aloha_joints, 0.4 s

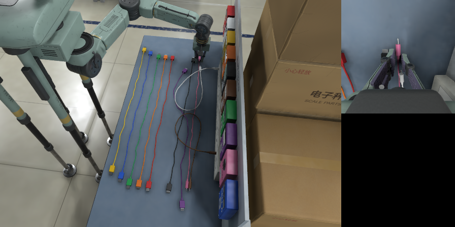R joints -75 100 95 89 -92 -87 -104, 711 315 21, 0 14 -99, 100 0 0, 16. Torso joints 611. Base. Camera 693 -717 975, -8 56 -82, 99 14 0
[-1.303, 1.740, 1.655, 1.558, -1.609, -1.524, -1.816, 0.13, 0.611, 0.000, 0.000, 0.000]

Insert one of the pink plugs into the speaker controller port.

[-1.303, 1.740, 1.656, 1.558, -1.608, -1.523, -1.816, 0.00, 0.611, 0.000, 0.000, 0.000]
